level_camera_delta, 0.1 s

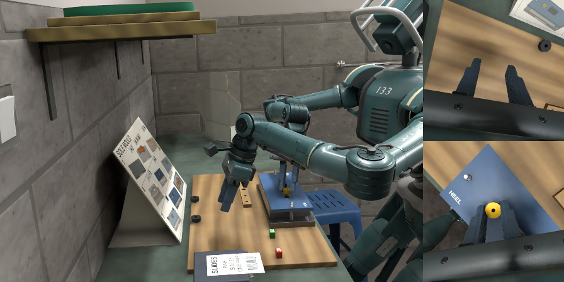R 196 447 1109, -16 94 -31, -88 0 48, 21. L 12 424 969, -35 94 3, -12 -8 99, 38. Base. Camera 547, -1 26 97, 100 5 0

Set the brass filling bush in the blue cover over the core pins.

R499501500500500500496 B500500500
